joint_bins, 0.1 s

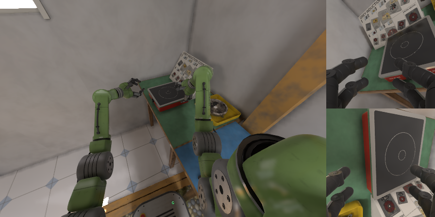R joints 22 2 78 51 59 -123 21, 626 -341 183, 56 7 -82, 82 11 57, 91, tips 18 -54 147, 18 53 147, -18 54 147, -18 -54 147. L joints -9 21 50 44 72 -72 18, 736 -83 224, 54 -79 -29, -71 -25 -66, 39, tips 18 28 147, 18 -28 147, -18 -27 146, -18 28 147. Torso joints 596. Base. Head -20 46. Camera 110 -28 644, 66 -23 -72, -33 -94 0

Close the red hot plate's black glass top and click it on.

done
